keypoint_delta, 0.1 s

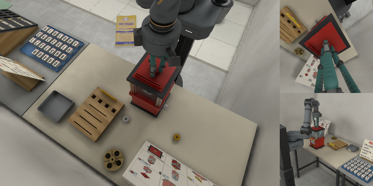R 52 467 306, 0 100 0, 45 0 89, 25. Base. Camera 754, -1 91 41, 100 1 0

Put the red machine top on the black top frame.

R500501500494500488507500513 B500500500
